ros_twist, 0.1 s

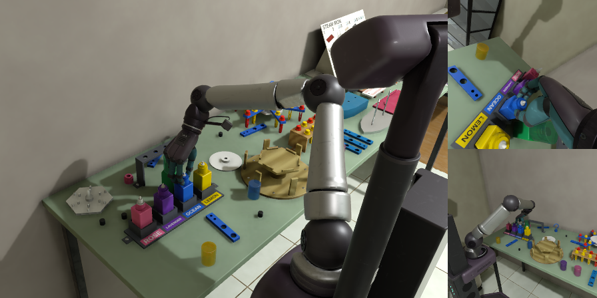R 531 -10 109, -1 -1 -100, -15 99 0, 22, tips 15 28 124, 24 65 125, 7 64 125, -10 41 57, -22 41 52. Base. Camera -188 667 880, 53 -63 -56, -74 -67 5

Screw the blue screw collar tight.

twist: {linear: {x: 0.000, y: 0.000, z: 0.000}, angular: {x: 0.06, y: -0.03, z: -0.62}}
gripper: {position: 0.007}
thumb: {thumb_x: 0.000, thumb_y: 0.000, thumb_z: 0.000}
index: {index_x: 0.000, index_y: 0.000, index_z: 0.000}
middle: {middle_x: 0.000, middle_y: 0.000, middle_z: 0.000}
ring: {ring_x: 0.000, ring_y: 0.000, ring_z: 0.000}
little: {little_x: -0.003, little_y: 0.009, little_z: -0.010}
cmd_vel: {linear: {x: 0.000, y: 0.000}, angular: {z: 0.00}}
